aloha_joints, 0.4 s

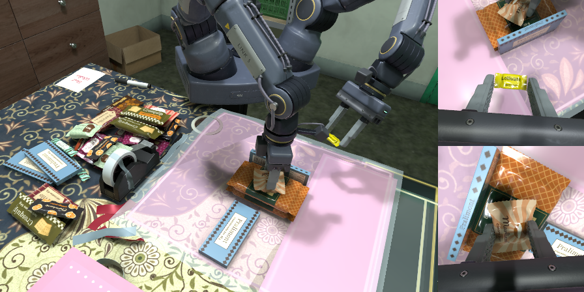R joints -7 50 5 86 -31 52 -43, 532 -121 791, 0 0 -100, 96 -27 0, 44. L joints 18 42 35 100 -20 37 -55, 503 56 862, 11 -52 -85, -97 -22 0, 45. Torso joints 443. Camera 1010 -412 1360, -71 23 -66, 27 96 5
[0.313, 0.729, 0.602, 1.739, -0.352, 0.648, -0.966, 0.41, -0.118, 0.880, 0.086, 1.493, -0.533, 0.909, -0.757, 0.40, 0.443]

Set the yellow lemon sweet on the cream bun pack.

[0.313, 0.730, 0.602, 1.739, -0.352, 0.649, -0.967, 0.39, -0.119, 0.883, 0.084, 1.495, -0.536, 0.901, -0.754, 0.40, 0.443]
